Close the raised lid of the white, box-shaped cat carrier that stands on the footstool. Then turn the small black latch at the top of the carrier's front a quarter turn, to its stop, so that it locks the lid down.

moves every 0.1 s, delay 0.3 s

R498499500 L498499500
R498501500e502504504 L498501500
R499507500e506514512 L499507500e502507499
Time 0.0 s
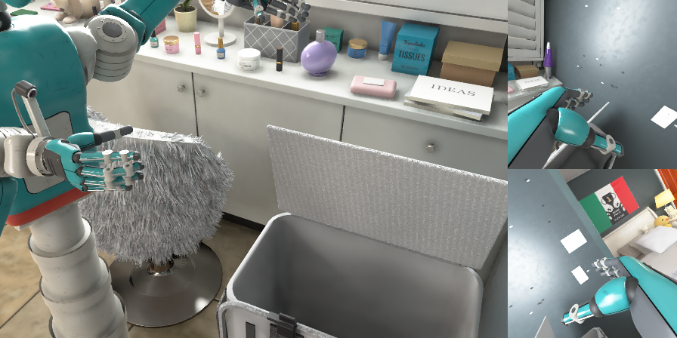C536 R466569360595494532531488406064t510492581i514569582m503570583r492570580l481569568e398616354 L510554419552536422417497444063t510508581i514431582m503430583r492430580l481431568e466557485

R499514500e509524517 L499513500e501515499
R499520500e512531522 L499520500e501520499
R499524500e519538543 L498525500e500523500
R500526499e520536549 L498526501e500523500
R500525499501500500500e512527529 L498522501e500522499
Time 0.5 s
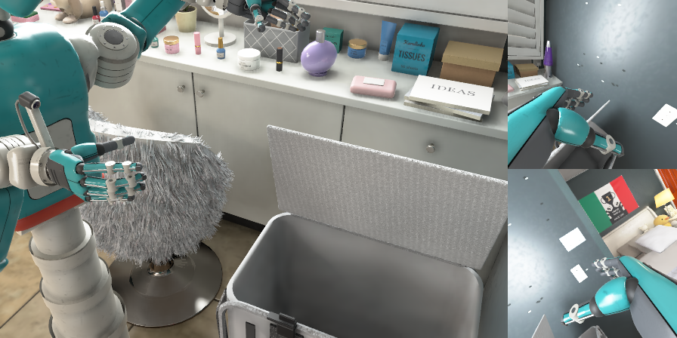C536 R466573360595494532531488406064t510492581i514569582m503570583r492570580l481569568e400622359 L510558419552536422417497444063t510508581i514431582m503430583r492430580l481431568e466560485

R500524498501500501500e505522509 L498520500e501521499
R500523497e502521501 L498520499e501521499
R500523498501500501500e501521500 L498520499e500521499
R500523499e501521500 L498519500e500520499
R500523499501500501500e502521499 L499518501e500520499
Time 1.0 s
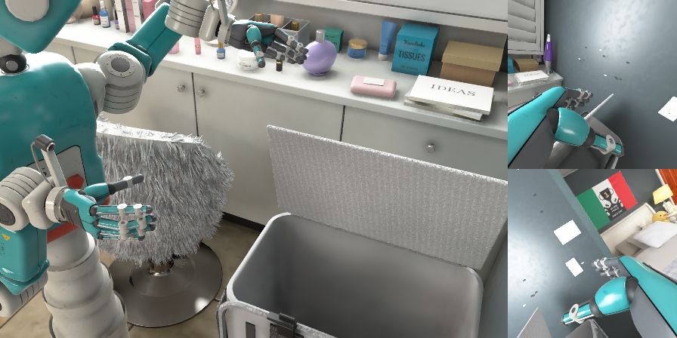C536 R467587359595495532531489406064t510492581i514569582m503570583r492570580l481569568e406638374 L510571419552536422418497444063t510508581i514431582m503430583r492430580l481431568e465572485

R501523498e502522499 L499519501e500521499
R501524498501500501500e501522499 L498520500e500522499
R500525498501500501500e501523499 L498520500e500522499
R500523498501500501500e503522498 L498517501e501523499
R500516498e507518497 L498512501e502520498
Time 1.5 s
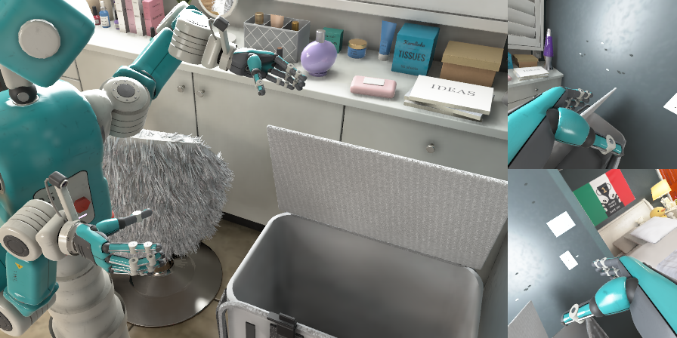C536 R468600358595496532531491405064t510492581i514569582m503570583r492570580l481569568e407650374 L510582419552536422417497444063t510508581i514431582m503430583r492430580l481431568e464583485

R499507499e505510498 L499505501e502512498
Re502502499
hold
hold
R499501500 L498500500
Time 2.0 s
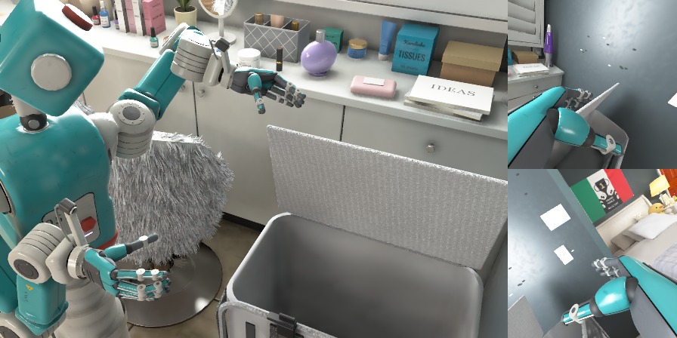C536 R469609357595497532531493405064t510492581i514569582m503570583r492570580l481569568e409660373 L510589419552536422418497444063t510508581i514431582m503430583r492430580l481431568e464593484

Lt500499500i500501500m500501500r500501500l500501500
R500502501499500500500 L501496502499499502500
R501504502497499501500e494501493 L504491506497498505500t500498501i500502501m500502500r500502500l500501501
R503508502494498501500e488501487 L510488513495497509500m500502500r500502500l500502501
R505511503492497501500e484501484 L516489519494496512500t500497501i500503501m500502500r500502500
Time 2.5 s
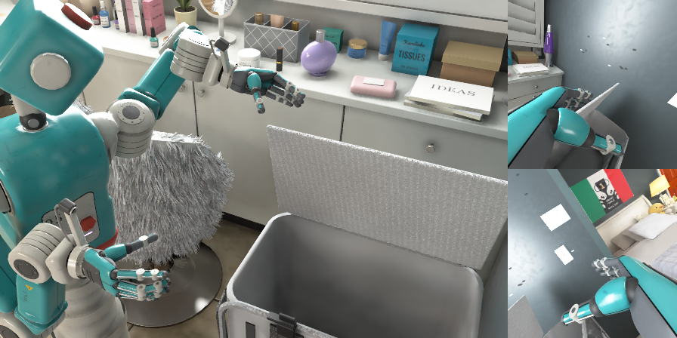C536 R469609358595497532531493405064t510492581i514569582m503570583r492570580l481569568e408660374 L510589420552536422418497443063t510507581i514431582m503431583r492430580l482432568e464593484

R506512504491497501500e484500483 L519497522493496514500t500493501i500504501r500503500l500502501
R506512504490497502500e485498483 L519508523493496514500t500499500i500501500m500501500r500502500l500502501
R506512504490497502500e487497483 L517516522493495514500t500496501i500501500m500502500r500504500
R505512503490497502500e488496484 L516521521493495515500t500484501i500508501m500506500r500505500l500503502
R505513503491497502500e491497487 L514524518493495515500t500497500i500504500m500505500
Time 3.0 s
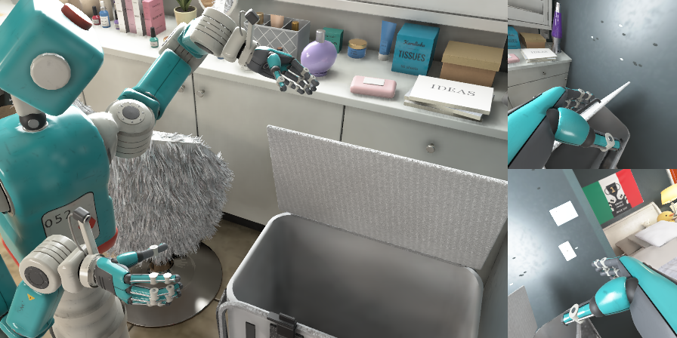C536 R472614359593503536536481408064t510492581i514569582m503570583r492570580l481569568e402660368 L518586428549538422424474440058t510502583i514435583m503433583r492434580l482434569e464593484

R506513503491497501500e494498492 L513525517493495514500t500501499i500502499m500505500r500504500l500504502
R506512504490497501500e496498494 L513526516493495514500t500506498i500499499m500504500r500503500
R506512504490497502500 L512527514493495514500t500501499i500502499m500505500r500504500l500504501
R506512504491497502500 L511528513493495514500t500498500i500504500
R506512504491497501500 L511529512493495514500t500496500i500502500m500501500r500504500l500503500
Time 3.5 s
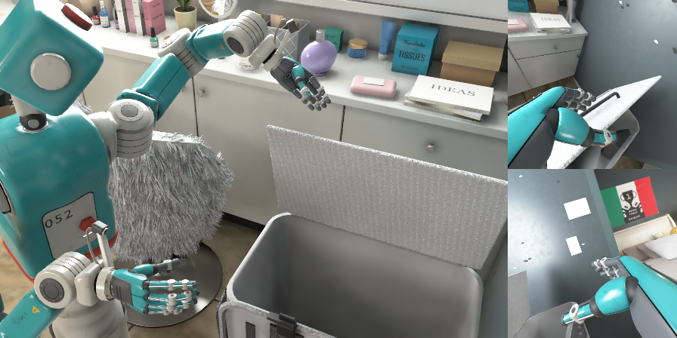C536 R475622361591513539541467415064t510492581i514569582m503570583r492570580l481569568e396659361 L527598438545541421440447439048t510497583i514440583m503439583r492440580l482439571e463597486

R506513503490498501500 L511530510493496515500t501484499i500507500m500504500l500502500
R506513503490498502500 L511530508493496515500t500497500i500504500r500503500l500503500
R504510503492497502500 L509526505494496512500t500498500i500502500m500502500
R503507503494498501500 L506519501496497509500i500501500m500501500l500501500
R501504502496499500500 L503511499498498505500
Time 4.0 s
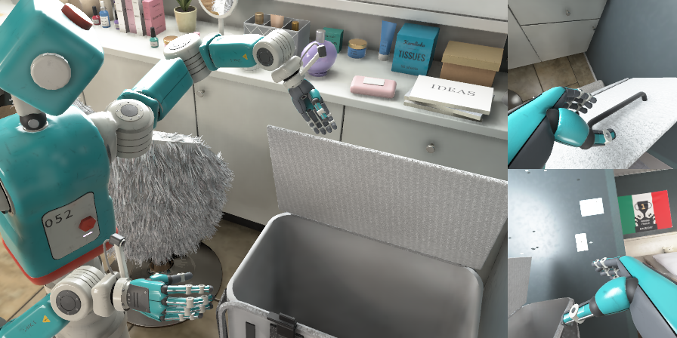C536 R479629363588524540547453425064t510492581i514569582m503570583r492570580l481569568e395658358 L534614444540542419463426444035t511490582i514445583m503444583r492445580l482443572e465599485

L500504499499499502500i500501500
hold
hold
L499499500
R499500500
